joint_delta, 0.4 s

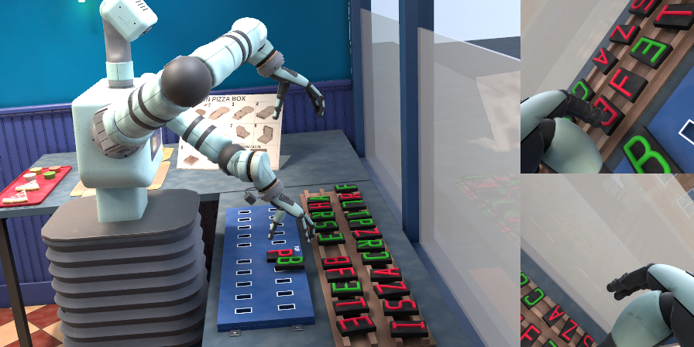R joints 107 76 -71 122 -126 100 -139, 440 -177 427, 0 0 -100, 100 0 0, 81, tips 13 -10 103, 18 89 104, 3 90 105. L joints 54 -2 -59 87 55 -120 108, 404 -126 103, -11 5 -99, -98 14 12, 81, tips 12 9 103, 17 -84 106, 3 -88 105. Torso joints 308. Base. Camera 349 -1604 743, 0 95 -30, 100 -2 -8

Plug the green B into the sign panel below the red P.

R499500500500500499500500 L466530414506368626506500t500500500i500496499m500500500 B500500500
